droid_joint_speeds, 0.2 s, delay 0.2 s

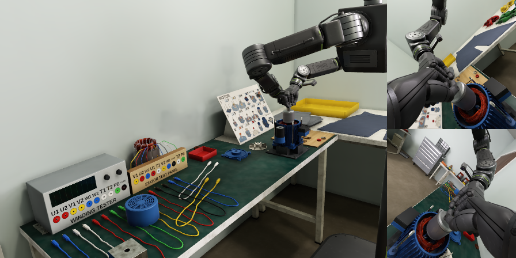R joints 45 46 -72 106 94 -43 -52, 406 -45 228, 0 24 -97, -1 97 24, 0, tips 29 55 86, 17 35 54, 4 34 54, -8 31 49, -19 32 45. L joints 74 39 -110 106 103 -19 -43, 405 1 228, 1 -23 -97, -2 97 -23, 0, tips 29 -54 86, 17 -35 54, 5 -34 54, -9 -32 50, -18 -31 46. Torso joints 871. Base. Camera -338 1377 627, 68 -67 -29, -72 -69 -8

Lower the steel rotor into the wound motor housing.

[-0.10, -0.07, -0.01, -0.16, 0.03, 0.05, -0.18, 1.00, 0.000, 0.000, 0.000, 0.000, 0.000, 0.000, 0.000, 0.000, 0.000, 0.000, 0.000, 0.000, 0.000, 0.000, 0.000, -0.19, -0.04, 0.07, -0.16, 0.06, 0.00, -0.20, 1.00, 0.000, 0.000, 0.000, 0.000, 0.000, 0.000, 0.000, 0.000, 0.000, 0.000, 0.000, 0.000, 0.000, 0.000, 0.000, 0.000, 0.000, 0.000, 0.00]
